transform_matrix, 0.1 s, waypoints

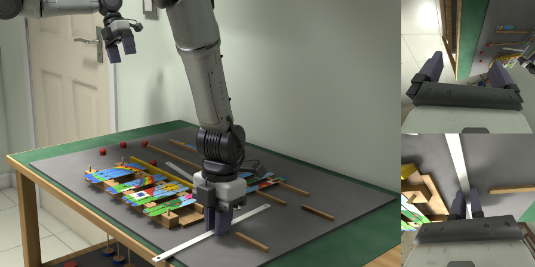R 162 -495 20, 0 0 -100, 36 -93 0, 14. L 223 330 235, 10 -38 -92, 22 -89 40, 94. Base. Camera -268 -1322 492, 41 87 -29, 91 -42 1
right matrix: 0.933 0.360 -0.001 0.162 0.360 -0.933 0.002 -0.495 0.000 -0.002 -1.000 0.020; gripper: 0.014
left matrix: 0.970 0.222 0.103 0.223 0.244 -0.890 -0.384 0.330 0.007 0.398 -0.917 0.235; gripper: 0.094
base: 0.000 0.000 0.000

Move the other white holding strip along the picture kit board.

right matrix: 0.933 0.360 -0.001 0.162 0.360 -0.933 0.002 -0.495 0.000 -0.002 -1.000 0.021; gripper: 0.021
left matrix: 0.970 0.219 0.101 0.223 0.241 -0.893 -0.379 0.330 0.007 0.392 -0.920 0.235
